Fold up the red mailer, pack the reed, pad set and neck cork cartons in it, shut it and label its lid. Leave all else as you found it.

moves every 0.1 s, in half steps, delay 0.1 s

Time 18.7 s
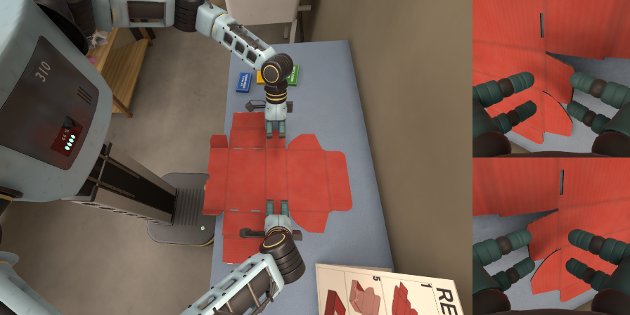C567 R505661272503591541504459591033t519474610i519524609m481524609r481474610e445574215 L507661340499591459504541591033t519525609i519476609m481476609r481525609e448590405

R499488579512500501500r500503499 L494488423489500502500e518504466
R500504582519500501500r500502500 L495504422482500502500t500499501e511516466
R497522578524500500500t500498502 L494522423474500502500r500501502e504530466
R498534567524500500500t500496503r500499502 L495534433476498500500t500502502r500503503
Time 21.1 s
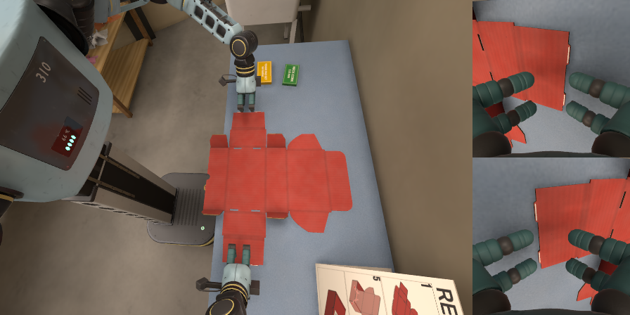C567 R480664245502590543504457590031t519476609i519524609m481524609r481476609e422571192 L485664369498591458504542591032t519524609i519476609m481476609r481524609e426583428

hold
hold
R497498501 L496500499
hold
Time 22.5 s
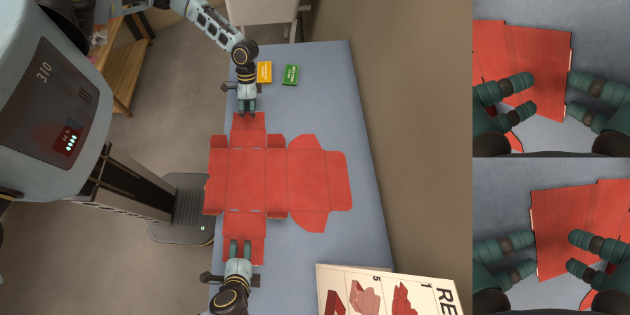C567 R480669248502591542504458590031t519476609i519524609m481524609r481476609e425573195 L485669366498591458504542591032t519524609i519476609m481476609r481524609e427586426

hold
R498500513 L496498488r500499500
R498492513 L497490486r500498499
R499482516 L497480483
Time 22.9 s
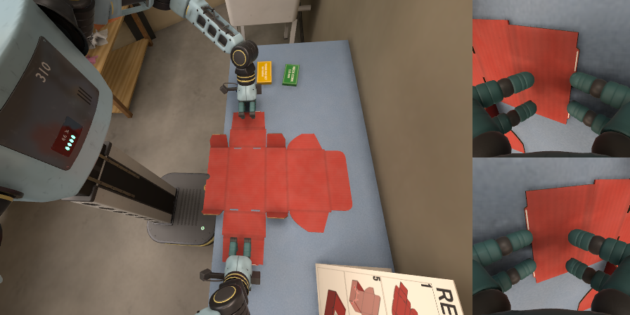C567 R480669249502591542504458591032t519475609i519524609m481524609r481475609e426573195 L485669366499591458504542591033t519525609i519476609m481476609r481526610e428586426

R500468522 L496466478t500498499r500497498
R501454527t500503498r500503498 L495456472t500497498
R500448536t500505497 L493450464r500495497
R500450546 L493452454t500496497r500494496
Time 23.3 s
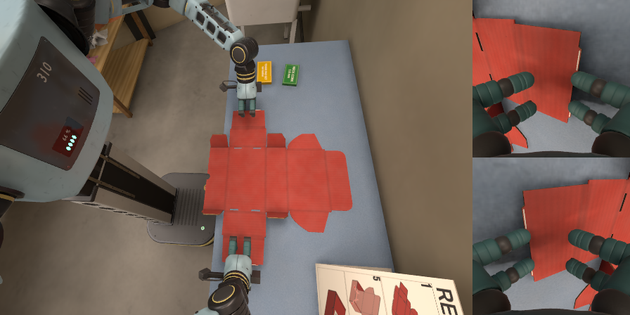C567 R480665249502591541504459591035t519472612i519524609m481524609r481473611e425571194 L486665365499591459503541591034t519526611i519476609m481476609r481527611e427585427

R501458552t500506496r500504497e513482506 L495460448t500496498
R500466556r500503498e519486511 L493468442r500495497
R502474557r500502500e523486513 L493476439
R502482554r500501501 L492482444r500498501
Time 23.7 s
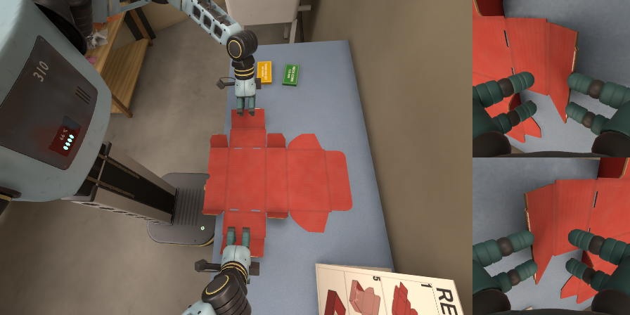C567 R480657255502591541504459591031t519477607i519524609m481524609r481477607e425568194 L485656359500591459504541591030t519522607i519476609m481476609r481523606e429583427

R501482537t500501501r500499502 L496482463t500502501r500501502
R494488515t500498502 L494488484r500503502
R492502490r500498501 L495502511
R494514467 L498514535r500502501
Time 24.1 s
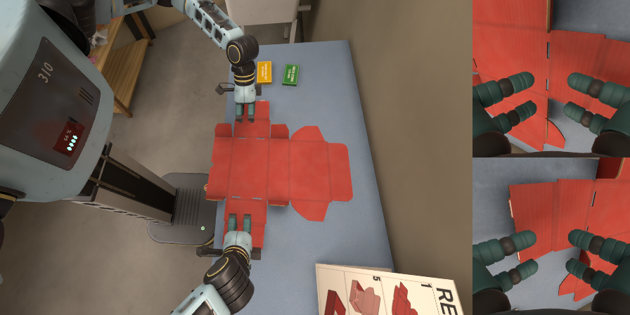C567 R481655262502591542504458591029t519479608i519524609m481524609r481478608e428567196 L485655352498591458504542591030t519523608i519476609m481476609r481521608e431584425

R497528452t500499500 L501528549
R497534447 L503534553498500499500
R497534447510500500500 L501532552490500500500
R496526446522500500500 L500526553477500501500
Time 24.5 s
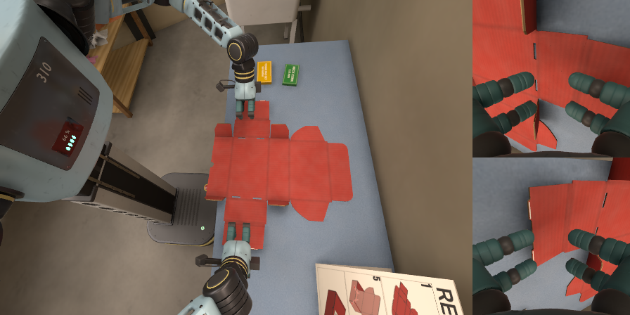C567 R480657257502590543504457590031t519477609i519524609m481524609r481476609e425568194 L485657357498591458504542591031t519524609i519476609m481476609r481524609e428584427

R496512446540500498500 L500512553460500502500
R495498451552500499500 L499500548448500501500
R497492466544500496500 L501492534457500499500e483502508
hold
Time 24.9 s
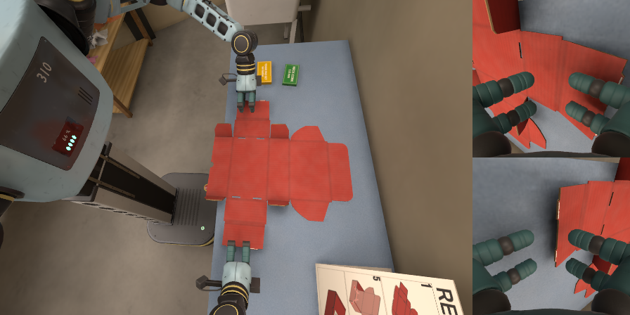C567 R479661248502582558504442582031t519476609i519524609m481524609r481476609e419573192 L485661366497582442504558581031t519524609i519476609m481476609r481524609e424584429

L500496507
hold
R500500500
hold
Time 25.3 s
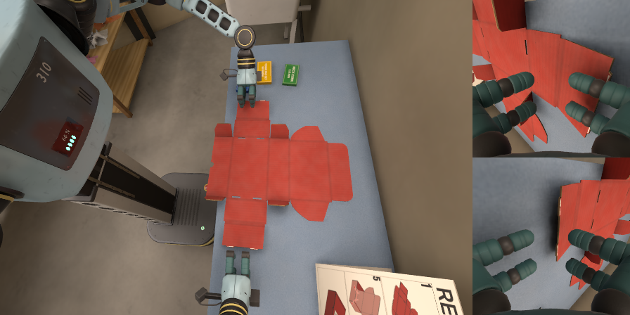C567 R480660246503574567503433574031t519476609i519524609m481524609r481476609e417575191 L485660368497574433504567574031t519524609i519476609m481476609r481524609e423584429

hold
R497500525482502502500 L508500517517502500500
R498502549463504504500e537468513 L518502534536504498500
R498504567452506503500e555460523 L526508544548506497500
R501508566453506502500e563464531 L524514543548506497500
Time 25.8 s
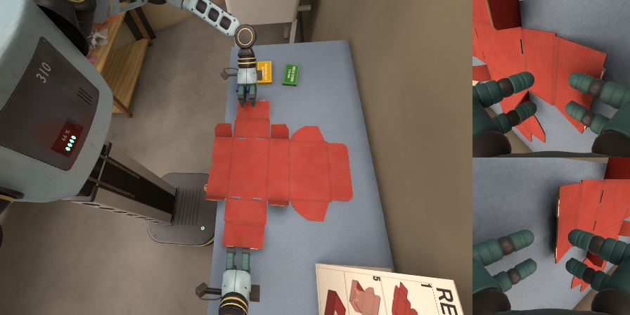C567 R480660249503579561504439579031t519476609i519524609m481524609r481476609e419574191 L486660370497579439505561579031t519524609i519476609m481476609r481524609e424584429

R501518549467506499500 L517522528534504497500
R500524532 L508526510
R498522518 L501522496507500500500
R498514513 L498514489
